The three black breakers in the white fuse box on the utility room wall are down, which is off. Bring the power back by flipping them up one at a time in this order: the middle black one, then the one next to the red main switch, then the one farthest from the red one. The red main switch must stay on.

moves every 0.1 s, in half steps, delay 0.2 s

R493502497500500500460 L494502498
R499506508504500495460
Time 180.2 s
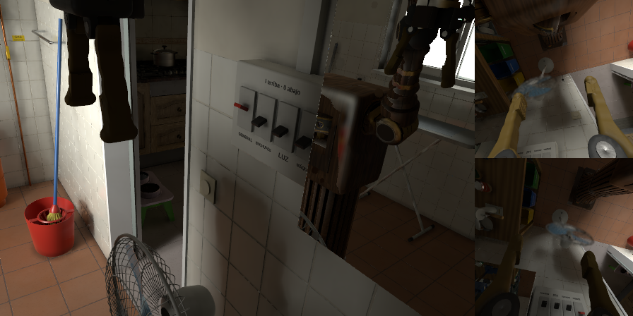C524 R466533338500600500440500580100e395512329 L384532404500600500440499580100e314508422

R507516525510500487460
R516530545516500476460
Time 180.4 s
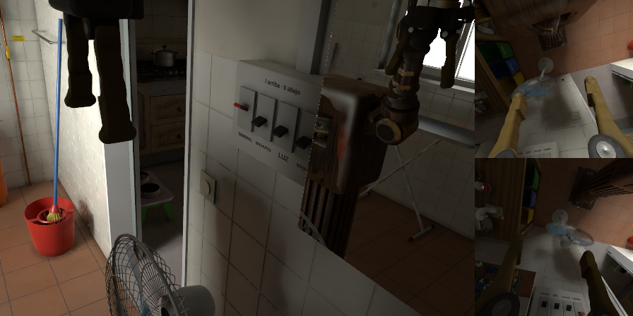C524 R466532338500600500440500580097e394512329 L383532404500600500440500580100e314507422

R528540565522500468460
R536548581528500464460
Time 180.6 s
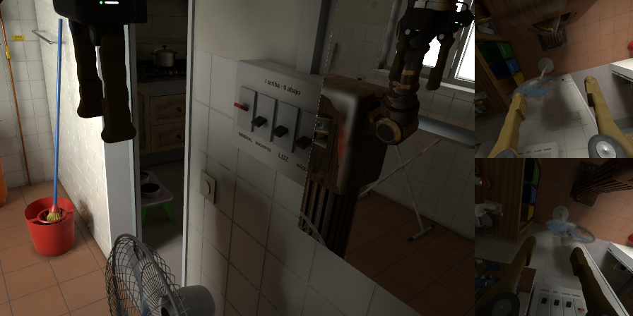C524 R467534340504600504440500580051e393511330 L384532404500600500440500580100e314507422

R545554591528500462471
R551556598528500462500
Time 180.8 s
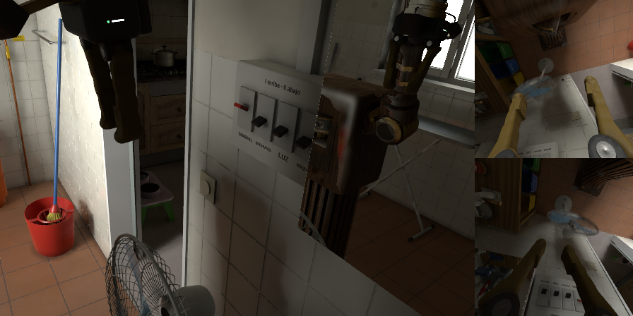C524 R470538347514598511440500580020e388509330 L383532404500600500440500580100e314507422

R555556600528500462500
R555554600528500462500
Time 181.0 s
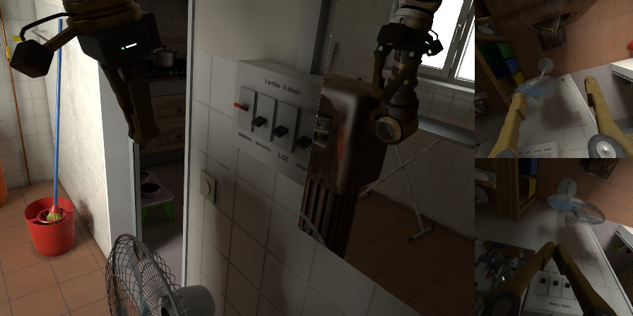C524 R475543355526595519440500580000e384508332 L383532404500600500440500580100e314507422

R557552598531500461500
R559550599531500461500e551526540
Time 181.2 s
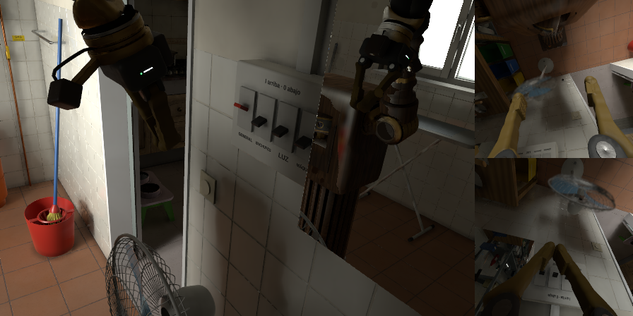C524 R480549365536589527440500580000e382507333 L383532404500600500440500580100e314508422

R564548599529500460500
R568546599528500462500
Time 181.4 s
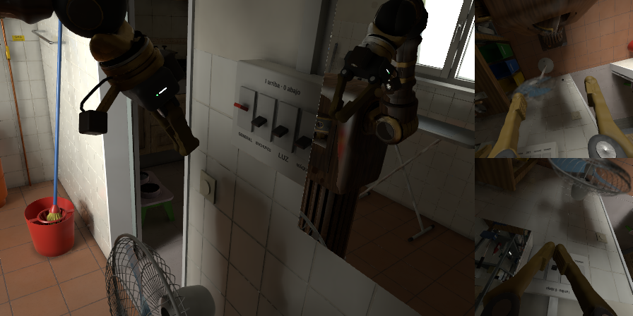C524 R486553374546582535440500580000e382507334 L383532404500600500440500580100e314507422

R571542597528500462500
R575536593531500461500
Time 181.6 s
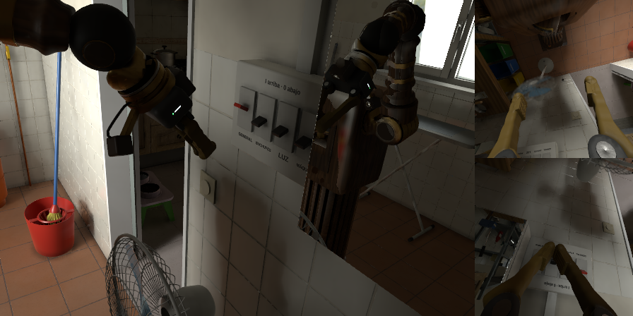C524 R492558383555572541440500580000e384508336 L383532404500600500440500580100e314508422

R578532590531500461500
R580526584531500461500
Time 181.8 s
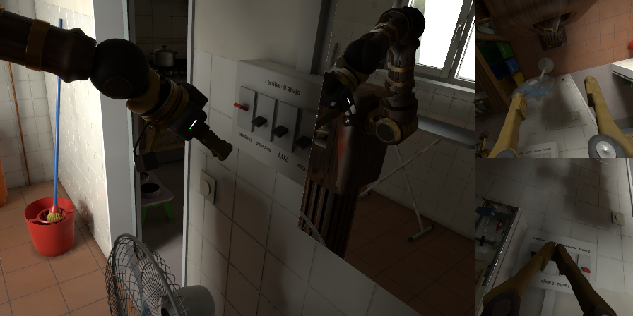C524 R497561390561565545440500580000e389510336 L383532405500600500440500580100e314508422

R577522576528500462500
R570514561528502464500
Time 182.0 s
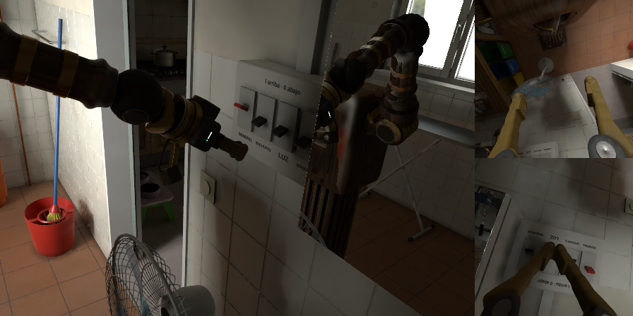C524 R506565401569550552440500580000e397514334 L383532404500600500440500580100e314508422

R561508546526502467500
R548500530521502474500
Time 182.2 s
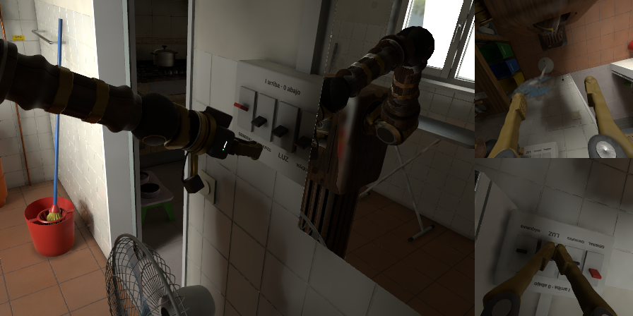C524 R512566407573540555440500580000e408520332 L383532404500600500440500580100e314508422

R535498516515502480500
R519496506509500488500
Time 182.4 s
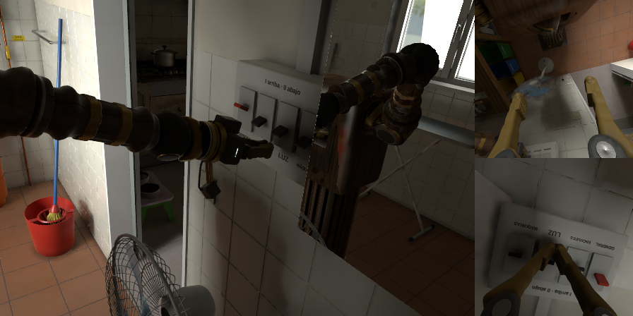C524 R519567413577526558440500580000e417528328 L384532404500600500440500580100e314508422

R506498500
hold
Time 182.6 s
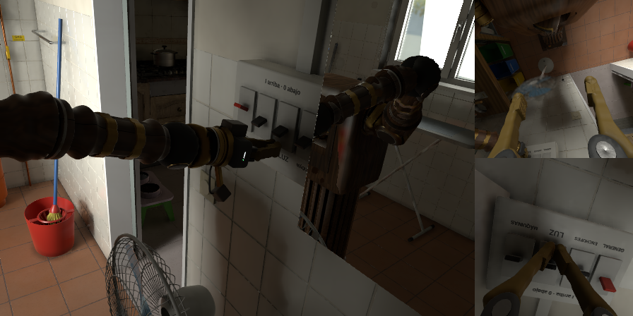C524 R522567415579519558441500581000e423535327 L384532404500600500440500580100e314508422

R496498494501500498500
hold
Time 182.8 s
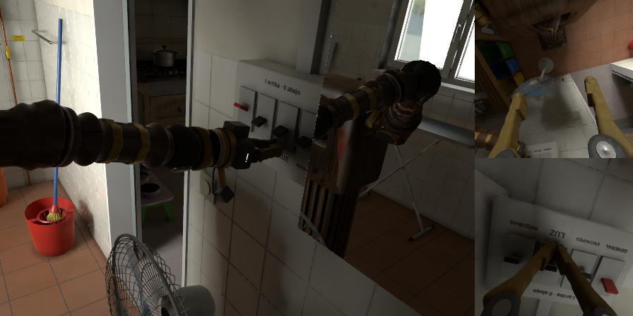C524 R523567415579518559440500580000e424537326 L383532404500600500440500580100e314508422

hold
hold
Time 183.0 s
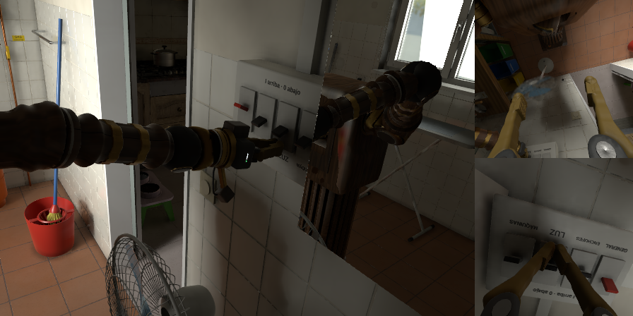C524 R523567415579517559440500580000e425537326 L383532404500600500440500580100e314508422

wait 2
R494498493
hold
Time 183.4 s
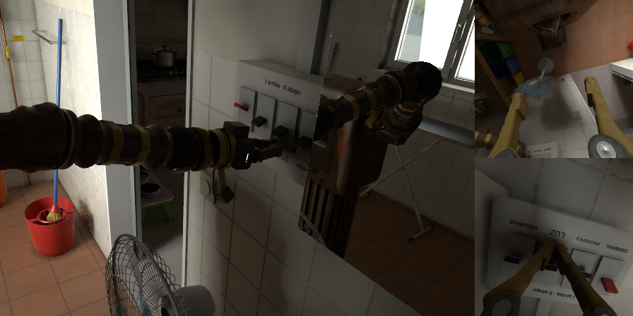C524 R523567415579517559440500580000e425538326 L383532404500600500440500580100e314508422

hold
hold
R496482494
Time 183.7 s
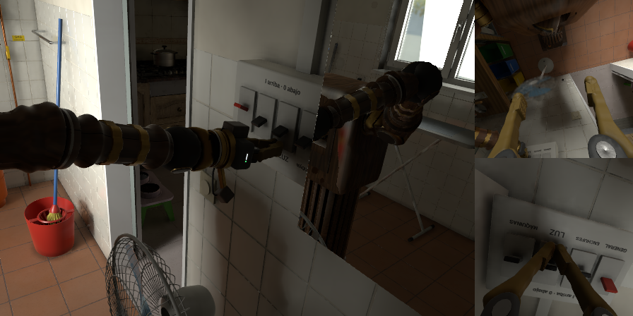C524 R523567415579517559440500580000e425537326 L383532404500600500440500580100e314508422

R494464493
R492448493
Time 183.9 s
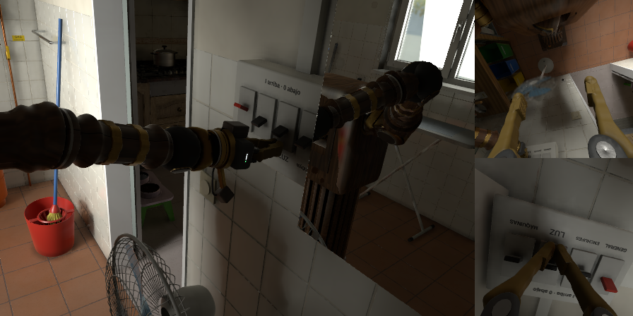C524 R523567415579517559440500580000e425537326 L383532404500600500440500580100e314508422

R491448490
R491444490
